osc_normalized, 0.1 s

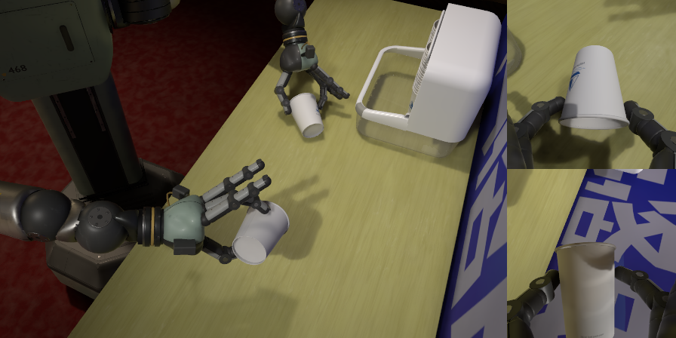R 658 291 185, 21 96 -20, -28 25 93, 59, tips 0 -44 145, 23 98 133, 0 33 146, -23 98 133. L 284 553 43, 69 -8 -72, -11 -99 0, 64, tips 0 45 145, 23 -99 132, 0 -37 147, -23 -101 131. Camera 1015 163 781, -61 21 -77, 34 94 -1

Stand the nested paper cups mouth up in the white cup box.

[0.000, 0.000, 0.000, 0.000, 0.000, 0.000, 0.30, 0.000, 0.000, 0.000, 0.000, 0.000, 0.000, 0.000, 0.000, 0.000, 0.000, 0.000, 0.000, 0.000, 0.000, 0.000, 0.000, 0.000, 0.000, 0.23, 0.000, 0.000, 0.000, 0.000, 0.000, 0.000, 0.000, 0.000, 0.000, 0.000, 0.000, 0.000]
